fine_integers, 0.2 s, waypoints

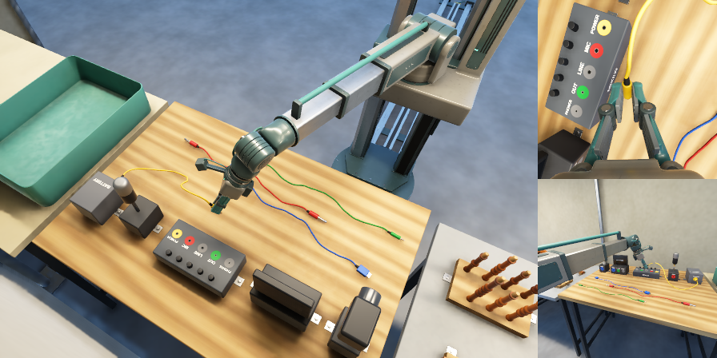R 857 -301 129, 33 -36 -87, -90 -40 -18, 11. Base. Camera 1201 61 954, -49 -28 -83, -49 87 -1
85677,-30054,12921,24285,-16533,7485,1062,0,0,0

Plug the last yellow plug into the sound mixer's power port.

88783,-32541,13506,23728,-14258,9692,0,20,-1,6
